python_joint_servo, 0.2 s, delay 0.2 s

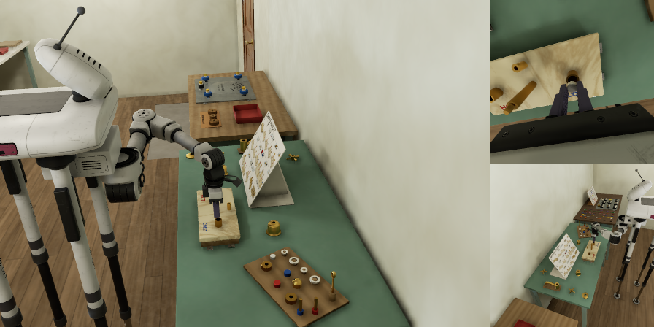R joints -87 101 89 140 82 83 128, 538 91 106, 0 1 -100, 0 -100 -1, 18. Torso joints 673. Base. Camera 508 -1269 1027, 9 88 -47, 99 -12 -3
arm.servo_j([-1.520, 1.768, 1.555, 2.443, 1.435, 1.440, 2.226])
arm.gripper.move(0.018)
torso.move(0.673)
base.move(0.000, 0.000, 0.000)

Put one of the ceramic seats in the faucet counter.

arm.servo_j([-1.498, 1.755, 1.594, 2.436, 1.472, 1.425, 2.213])
arm.gripper.move(0.008)
